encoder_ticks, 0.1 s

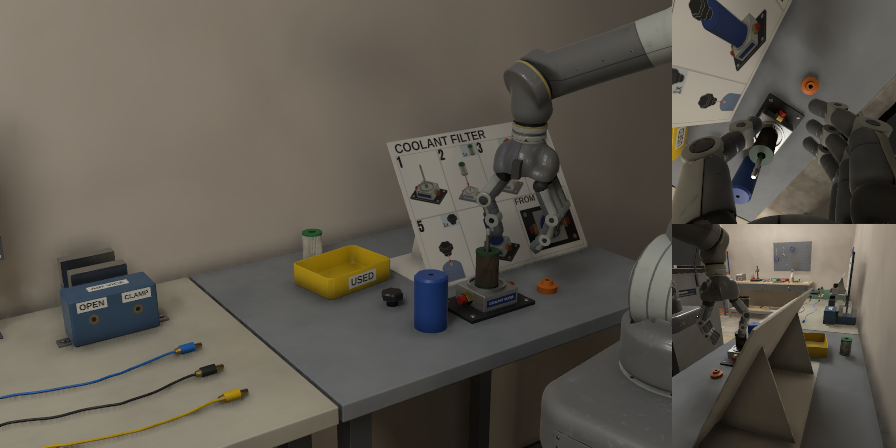R joints 91 40 80 109 -67 76 144, 499 -270 129, 9 -5 -99, -94 -33 -7, 60, tips 0 -42 176, 30 40 178, 0 41 178, -30 40 178. Torso joints 717. Camera -318 885 607, 72 -62 -31, -66 -75 -3
3084,2502,2958,3283,1284,2913,3690,60,0,-42,176,30,40,178,0,41,178,-30,40,178,717

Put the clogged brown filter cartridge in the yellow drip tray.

3139,2489,3058,3385,1248,2808,3635,60,0,-43,176,30,40,178,0,41,178,-30,40,178,717
